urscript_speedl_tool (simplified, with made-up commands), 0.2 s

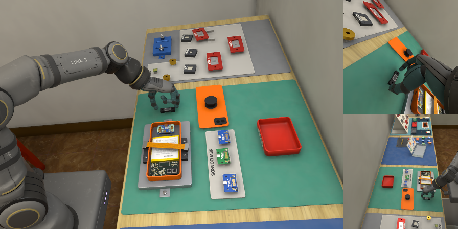R -98 587 633, 0 100 0, 100 0 -1, 30, tips 13 10 105, 13 68 105, 6 36 61. Camera 611, -10 70 71, 99 14 0

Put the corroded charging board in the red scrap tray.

speedl(in_tool([-0.006, -0.001, -0.021, 0.00, 0.00, 0.00]), a=5)
rq_move(165)
set_thumb([-0.001, 0.015, 0.000])
set_index([0.000, -0.010, 0.000])
set_middle([0.000, 0.000, 0.000])
